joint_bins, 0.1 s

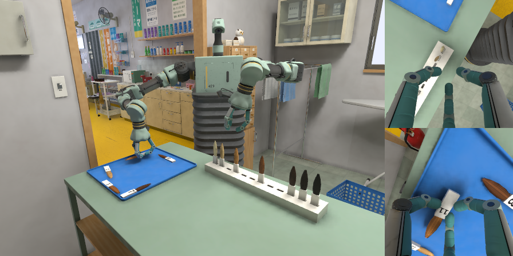R joints 43 63 -53 103 105 -107 17, 432 -396 18, -1 2 -100, 63 78 1, 23, tips 0 -24 132, 15 10 131, -14 10 131. L joints 90 19 -84 75 136 -104 104, 554 27 202, -12 -28 -95, -95 -24 19, 34, tips 0 25 146, 21 -13 147, -22 -13 147. Torso joints 435. Base. Camera 1498 -82 487, -95 -6 -29, -5 100 -3

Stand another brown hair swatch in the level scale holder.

128 125 135 134 132 125 108 13 128 129 128 128 128 128 128 127 129 124 133 131 136 124 140 137 62 128 128 128 128 128 128 128 128 128 128 128 128 128
